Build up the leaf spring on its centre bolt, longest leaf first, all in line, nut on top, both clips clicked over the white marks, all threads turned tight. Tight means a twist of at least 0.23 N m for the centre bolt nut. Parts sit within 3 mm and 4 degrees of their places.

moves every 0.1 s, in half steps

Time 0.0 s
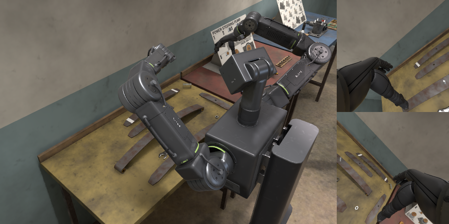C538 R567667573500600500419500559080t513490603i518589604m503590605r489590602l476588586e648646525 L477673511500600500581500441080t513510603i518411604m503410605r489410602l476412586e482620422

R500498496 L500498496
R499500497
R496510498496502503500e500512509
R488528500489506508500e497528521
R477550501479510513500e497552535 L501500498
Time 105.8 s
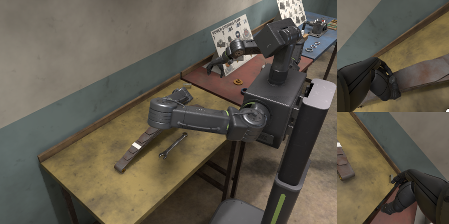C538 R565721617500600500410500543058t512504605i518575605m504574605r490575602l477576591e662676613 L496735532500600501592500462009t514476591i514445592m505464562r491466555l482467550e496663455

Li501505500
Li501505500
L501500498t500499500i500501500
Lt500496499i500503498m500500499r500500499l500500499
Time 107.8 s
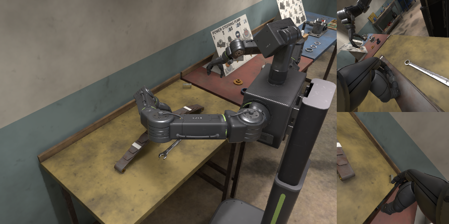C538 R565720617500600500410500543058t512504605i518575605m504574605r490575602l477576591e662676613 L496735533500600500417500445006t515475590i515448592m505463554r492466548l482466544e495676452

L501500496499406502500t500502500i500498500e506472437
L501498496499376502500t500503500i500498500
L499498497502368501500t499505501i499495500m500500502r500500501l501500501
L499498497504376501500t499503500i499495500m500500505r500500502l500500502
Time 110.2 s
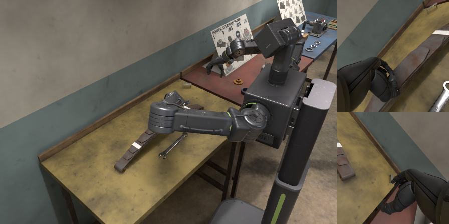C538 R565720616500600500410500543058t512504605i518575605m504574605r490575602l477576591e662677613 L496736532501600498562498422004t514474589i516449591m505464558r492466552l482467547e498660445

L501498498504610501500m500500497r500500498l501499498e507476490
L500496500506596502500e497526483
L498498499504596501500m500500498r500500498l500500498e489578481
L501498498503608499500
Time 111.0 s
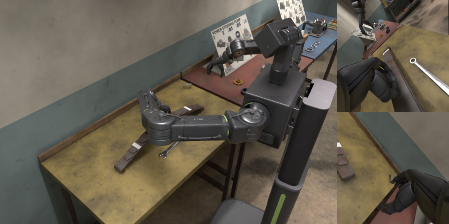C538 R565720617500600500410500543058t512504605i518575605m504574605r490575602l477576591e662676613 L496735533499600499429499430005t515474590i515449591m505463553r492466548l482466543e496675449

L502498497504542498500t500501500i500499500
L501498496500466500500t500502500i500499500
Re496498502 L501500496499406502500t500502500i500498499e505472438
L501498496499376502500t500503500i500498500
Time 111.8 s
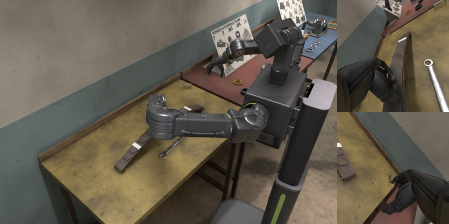C538 R565720616500600500410500543058t512504605i518575605m504574605r490575602l477576591e662676613 L495736532499600498496498400012t515479590i514444591m505464554r492467549l482466544e498662441

L506498499503394499500
L501498498502378501500
L498496499503362502500
L497496501504352505500t499500501i499498502m500500502r500500502l500501501e487524578
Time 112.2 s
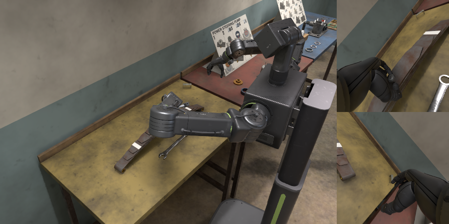C538 R566720616500600500410500543058t512504605i518575605m504574605r490575602l477576591e662676613 L496736532502600498559497419013t515479590i514443590m505464554r492467549l482466544e497663444

L497496501504376505500t500495500i500499501m500500508r499500507l500501506e493500587
L500496500502420504500t500495500e500484572
L501498498501460503500
Lt500502500i500501500r500499501
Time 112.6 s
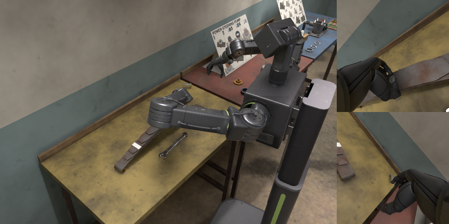C538 R565721617500600500410500543058t512504605i518575605m504574605r490575602l477576591e662676613 L496735532501600501592500461010t515476590i514442591m505464561r491467555l482467549e497663455

Lt500499499i500503499r500499499
Lt500495498i501507498m500500498r500500497l501500498
Lt501491497i502509497m500500497
Lt501492497i501507497r500500498
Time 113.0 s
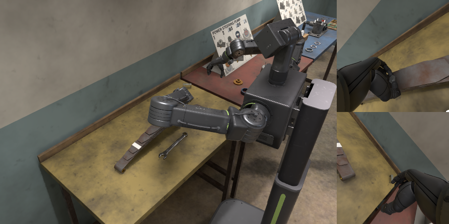C538 R565720617500600500410500543058t512504605i518575605m504574605r490575602l477576591e662676613 L496735532500600500594500465006t514474590i515448590m505464560r491466553l482467548e497662456

L499500497500512500500t501491497i501506498m500500497r500500498l501500498
L499500497500554500500r500500498
L499500497500600500500m500500497r500500498l500500498e505490427
L501502498500632500500t501491496i501507497r500500498l500500498
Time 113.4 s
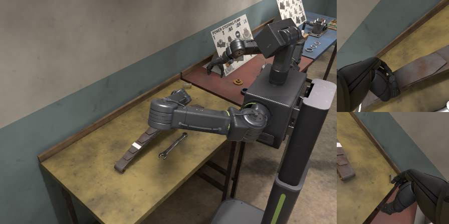C538 R566720617500600500410500543058t512504605i518575605m504574605r490575602l477576591e662676613 L496735532500600500587500450005t515473590i515448590m505464557r492466552l483467547e497662450

L501500498500642500500m500500497r500500498
L501500498503628499500
L500496500504608501500t500493497r500499498l500499498e507476490
L499496502504592501500t501494498m500499499e497524486
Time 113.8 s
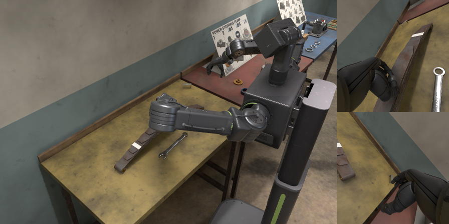C538 R565720616500600500410500543058t512504605i518575605m504574605r490575602l477576591e662676613 L496736532501600497527497404003t514472589i515447590m505464554r492467550l482467545e498657443

L499498502504594501500e488584482
L500498500503606499500
L501498498504620498500t500492497m500499499r500499499l500499499
L504498498502634497500
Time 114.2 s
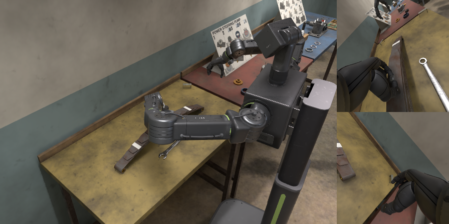C538 R565720616500600500410500543058t512504605i518575605m504574605r490575602l477576591e662676613 L496736532498600498461497408004t515472590i515448591m505463553r492465548l482466543e496670443

L506498499503632495500t500495498i501505498e490546580
L506498499503596495500t500499500i500502500m500501500r500501500l500501501
L504498498502540497500t501501500i500499500m500501501r500501501
L501498498500464500500t500502500e502490479
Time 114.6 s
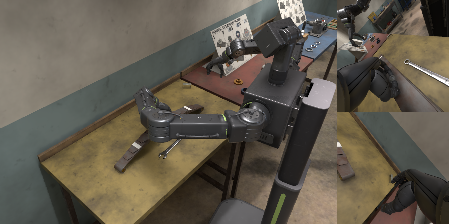C538 R565720617500600500410500543058t512504605i518575605m504574605r490575602l477576591e662676613 L496735532500600500417500444006t515474590i515447591m505463553r492466548l482466543e495676452

L499500497499408502500t500502500i500498500
L501498496500378500500t500502500i500497500e509452432
L501498496503372499500t500503500i500497500
L501498498504380501500t500502500i499497500
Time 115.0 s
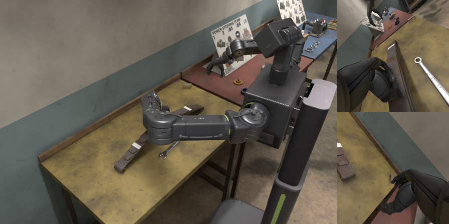C538 R566720616500600500410500543058t512504605i518575605m504574605r490575602l477576591e662676613 L496736532499600498454498411009t515476590i515445590m505463554r492466548l482466544e497669443

L504498498506392499500e511438491
L506498499504400498500i499498501e505476489
L504498498503392499500
L501496498502378501500
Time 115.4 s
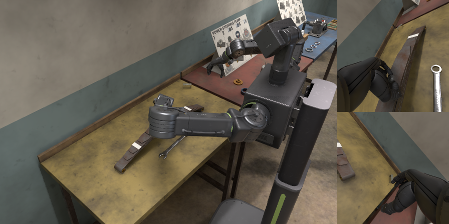C538 R565720617500600500410500543058t512504605i518575605m504574605r490575602l477576591e662676613 L496736532501600498524498403012t515478590i514443590m505463554r492466548l482466544e498663441

L496496499503362502500e490526548
L497496501505354503500i499497502m500500502r500500502l501500501e490510584
L497496501504376505500t500495500i500503501m500500509r500500507l501501506e495486595
L501498498501420506500e499478574
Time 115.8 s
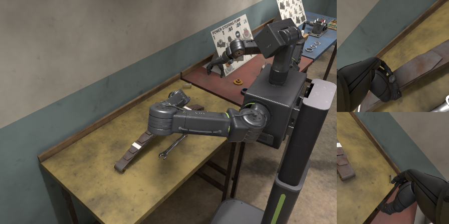C538 R565720617500600500410500543058t512504605i518575605m504574605r490575602l477576591e662676613 L496735532502600500586499449011t515477590i514442591m505463557r492466551l482467546e496665451

L499498497499460504500i501505500
L501498496499484502500t500503500i501505500l500500502
Lt500503500i501505500
Li500503500
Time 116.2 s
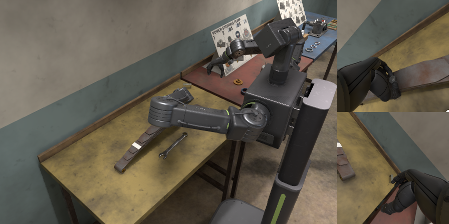C538 R566720617500600500410500543058t512504605i518575605m504574605r490575602l477576591e662676613 L496735532500600501593500465008t515476590i515448592m505463562r492466555l482467550e496663456

Lt500497499i500502498m500500499l500500499
Lt501493498i501505497m500500497r500500497l500500498
Lt501491497i502507496l501500498
Li501507496m500500497l501500498
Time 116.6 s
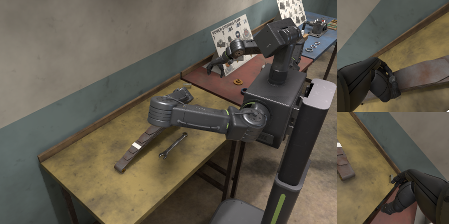C538 R565720617500600500410500543058t512504605i518575605m504574605r490575602l477576591e662676613 L496735532500600500594500465006t515475590i516449591m506463560r492466553l482467548e496663456

L501500498500530500500t500492497i501509496m500500497r500500498l501500498e502494479
L501500498498578499500t500492497r500500498
L501500498498620499500m500500497r500500498l500500498e507486421
L502500497500642500500r500500498l500500498
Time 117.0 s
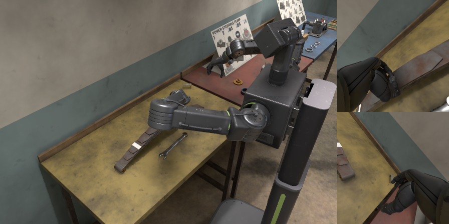C538 R565720617500600500410500543058t512504605i518575605m504574605r490575602l477576591e662676613 L496736532501600498576498435005t514474590i515449591m506463557r492466551l483467546e497661449

L502500497503636499500e513462458
L502498497504614501500m500500498r500500498l500499498
L498498499504596501500e502498489
L500498500504588501500e492556480
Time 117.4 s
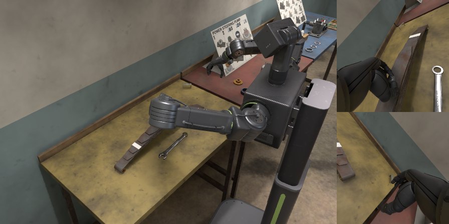C538 R565720617500600500410500543058t512504605i518575605m504574605r490575602l477576591e662676613 L496736532500600498520498402004t514473590i515449591m506463555r492466549l482467544e499656444

L500498500503596499500t502493497m500499498r500499499l500499499e484606480
L501498498504610498500
L502500497502626497500
L504500498502638497500e489560572
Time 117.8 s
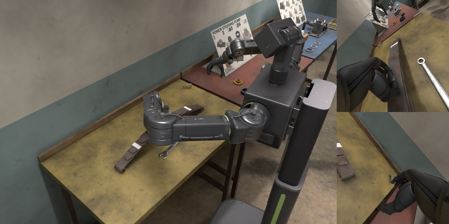C538 R565720616500600500410500543058t512504605i518575605m504574605r490575602l477576591e662676613 L496736533499600498454498411005t515474590i515449591m506462552r492465548l482466543e496672443

L505498496504620498500t500497499i501504499e492530578
L504498498504580498500t500501500i500501500
L502498497501510498500t500501500i500499500
L501500496500438500500t500501500i500498500e503484459
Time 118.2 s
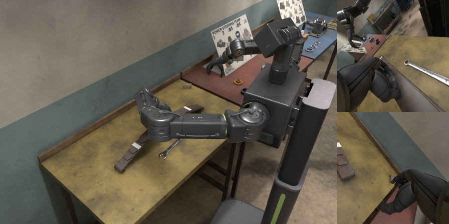C538 R565720617500600500410500543058t512504605i518575605m504574605r490575602l477576591e662676613 L496736533500600500417500444007t515475590i515449591m506462552r492465548l482466543e495676452

L499500494499390502500t500502500i500498500
L499500494502372501500t499504501i499497500e511444433
L499498497503374499500t499504500i499496500
L499498497503386499500t500502500i499496501
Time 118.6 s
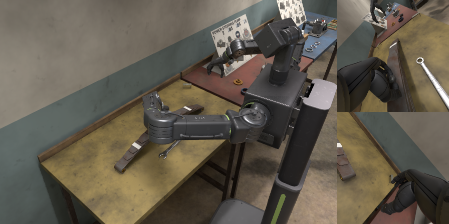C538 R566720616500600500410500543058t512504605i518575605m504574605r490575602l477576591e662676613 L496736532499600498461498408011t515478590i515446591m506462552r492465548l482466543e497667442

L501498498504398498500i499497501e512432500
L504498498503402499500
L504500498503390499500
L501498498503374502500
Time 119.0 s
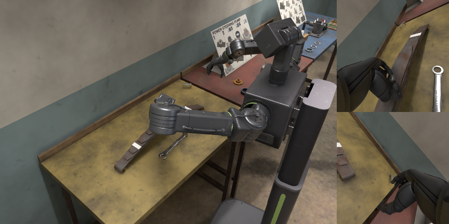C538 R565720617500600500410500543058t512504605i518575605m504574605r490575602l477576591e662676613 L496736532501600498522497402013t515479590i514444590m506462552r492465548l482466543e498660442

L498498499505360503500e488530554
L497498501504356505500t499498500i499499502m500501510r500501508l500502507e490510587
L497498501502390504500t500495500i500499501e496494586
L501498498501432503500t500495500e501486563
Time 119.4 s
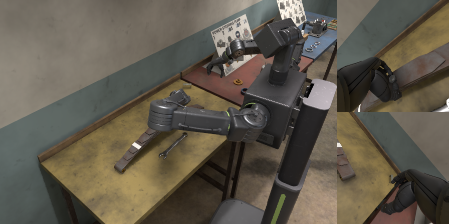C538 R565720617500600500410500543058t512504605i518575605m504574605r490575602l477576591e662676613 L496736532501600500588499453011t514477590i514444591m506463560r492466554l482468548e497662453

hold
L501498496499488502500t500500499i500502500
Lt500497498i501505498m500500498r500500498l500499499
Lt500494497i501508497m500500497l501500498
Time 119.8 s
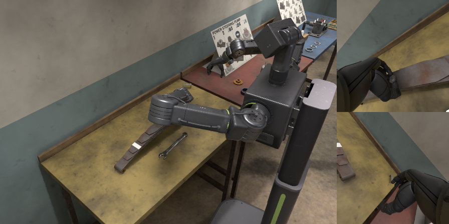C538 R565720616500600500410500543058t512504605i518575605m504574605r490575602l477576591e662676613 L496735532500600500594500465008t515475590i515445591m506463562r492466555l482467550e497661457

L501500498t500493497i501507497r500500497l501500498
Lt501492497i501506498m500500497l501500498
L501500498500522500500t501492497r500500498l501500498
L500500500500568500500t501492497i501506498m500500497r499500498l500500498e501496448
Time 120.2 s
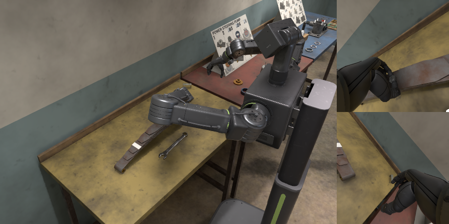C538 R566720617500600500410500543058t512504605i518575605m504574605r490575602l477576591e662676613 L496735532500600500593500462006t515474590i515448590m506463558r492466552l483467547e497661456

L500500500500612500500t501492497i501507498r499500498l500500498
L501500498499638497500m500500497r500500498l500500498
L502500497501640498500t501491497r500500498e510486442
L502498497503622499500
